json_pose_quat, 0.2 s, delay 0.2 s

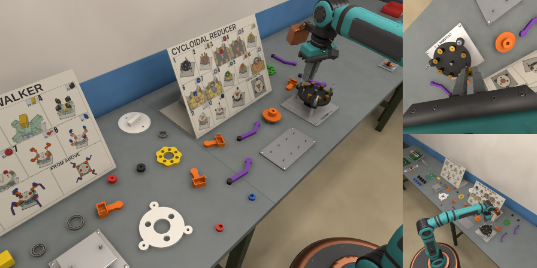R 630 -12 147, 0 0 -100, 5 100 0, 13. Base. Camera -38 772 741, 63 -36 -69, -43 -90 7
{"arm": {"position": [0.630, -0.012, 0.147], "rotation": [0.002, -0.023, -1.000, -0.001], "gripper": 0.013}, "base": [0.000, 0.000, 0.000]}

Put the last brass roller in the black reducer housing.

{"arm": {"position": [0.640, -0.026, 0.109], "rotation": [0.003, -0.031, -1.000, -0.001], "gripper": 0.000}}
